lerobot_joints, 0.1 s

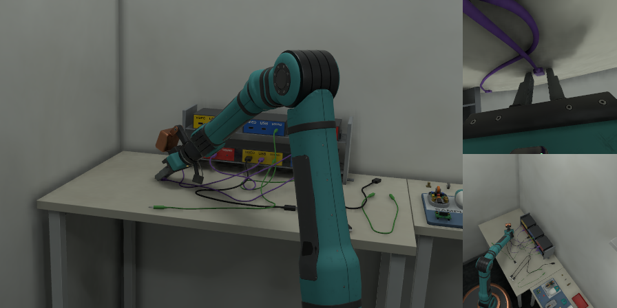R joints -39 13 108 63 25 -80, 653 581 16, 28 71 -64, -93 37 0, 25. Camera -1082 0 565, 95 20 -25, 21 -98 4
{"j1.pos": -38.6, "j2.pos": 13.3, "j3.pos": 107.9, "j4.pos": 62.5, "j5.pos": 25.4, "j6.pos": -80.3, "grip.pos": 22}

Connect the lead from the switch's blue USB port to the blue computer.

{"j1.pos": -38.6, "j2.pos": 13.4, "j3.pos": 107.9, "j4.pos": 62.5, "j5.pos": 25.4, "j6.pos": -80.2, "grip.pos": 0}
